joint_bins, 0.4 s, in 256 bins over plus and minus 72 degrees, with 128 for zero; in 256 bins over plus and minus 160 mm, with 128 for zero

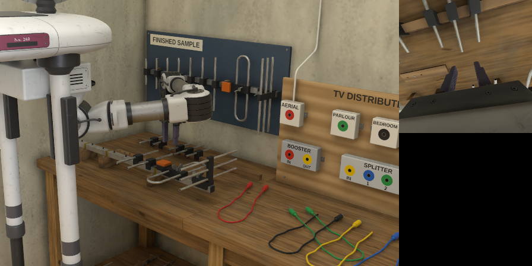R joints 43 95 -87 107 -84 91 -119, 712 92 100, -1 0 -100, 5 -100 0, 40. Torso joints 648. Base. Camera -581 -1287 665, 70 66 -27, 69 -72 3

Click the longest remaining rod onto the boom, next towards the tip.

112 124 125 95 123 127 110 93 132 128 128 128
